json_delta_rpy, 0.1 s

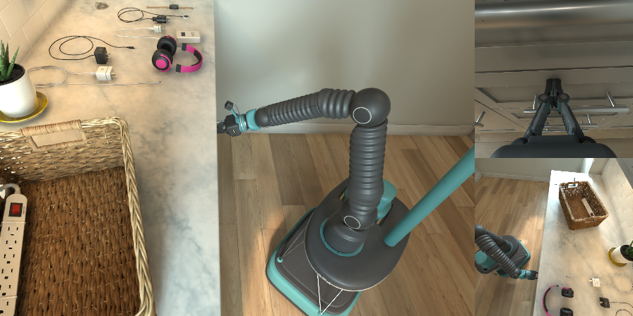R 226 -604 702, 66 -67 -34, -71 -70 0, 0. Camera 808 -12 1485, -54 -40 -74, -66 75 8

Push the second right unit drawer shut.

{"arm": {"position": {"x": 0.3, "y": -0.4, "z": 0.2}}}
